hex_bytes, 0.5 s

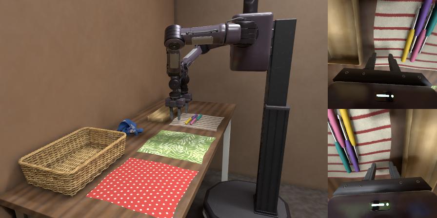R 113 459 1475, 1 100 0, -92 1 40, 37. L 57 459 1346, 0 100 1, 92 0 -40, 35. Base. Camera 489, -1 29 96, 100 3 0

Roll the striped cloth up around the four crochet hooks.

8067E8896800800800AA5800800896800800800AE6800800800
